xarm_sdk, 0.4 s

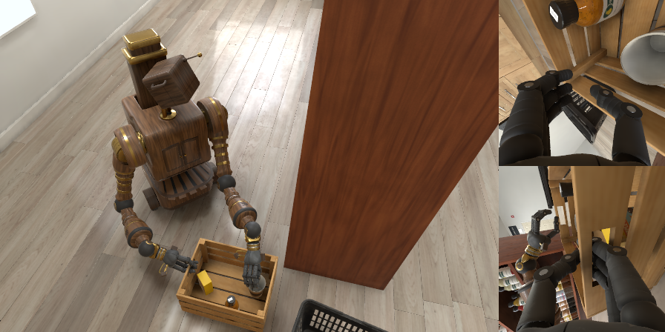R 586 -173 201, 65 68 -33, -23 -23 -95, 0, tips 0 -6 144, 23 2 146, 0 8 148, -23 4 146. L 814 25 231, 68 -36 -64, -28 68 -68, 27, tips 0 22 144, 23 -23 146, 0 -23 146, -23 -22 146. Camera 1369 -329 1715, -58 35 -74, 51 86 0
right.set_servo_cartesian([585.9, -172.6, 201.0, -109.1, 0.2, -43.8])
right.set_gripper_position(0)
right.move_thumb(0.0, -6.5, 143.8)
right.move_index(23.0, 2.1, 146.0)
right.move_middle(0.0, 7.7, 147.7)
right.move_ring(-23.0, 3.7, 145.9)
left.set_servo_cartesian([813.7, 25.4, 231.1, -133.2, 21.2, -136.7])
left.set_gripper_position(181)
left.move_thumb(0.0, 22.0, 144.0)
left.move_index(23.0, -22.5, 146.1)
left.move_middle(0.0, -22.5, 146.1)
left.move_ring(-23.0, -22.0, 146.4)

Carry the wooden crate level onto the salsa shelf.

right.move_thumb(0.0, -4.9, 143.4)
right.move_index(23.0, 1.7, 146.3)
right.move_middle(0.0, 3.7, 146.2)
right.move_ring(-23.0, 3.2, 145.7)
left.set_servo_cartesian([835.0, 55.8, 221.4, -122.6, 2.5, -106.3])
left.set_gripper_position(214)
left.move_thumb(0.0, 25.8, 144.4)
left.move_index(23.0, -23.7, 146.3)
left.move_middle(0.0, -23.7, 146.4)
left.move_ring(-23.0, -23.6, 146.3)
